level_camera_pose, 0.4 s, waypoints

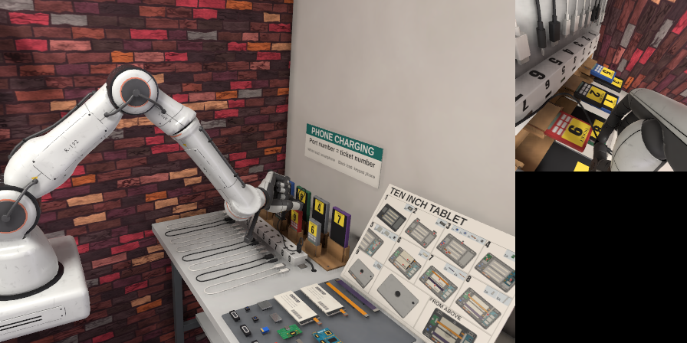R 150 519 1234, 90 25 35, -36 -1 93, 0, tips 26 55 155, 26 78 157, 9 64 88, -14 62 79, -31 60 72. Base. Camera 662, 1 32 95, 100 -3 0
R537630559590525535464499593000t500500500i500500500m500500500r500500500l500500500 B500500500

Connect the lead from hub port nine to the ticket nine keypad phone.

R537631559t502514493i503487493m500500499l500500499
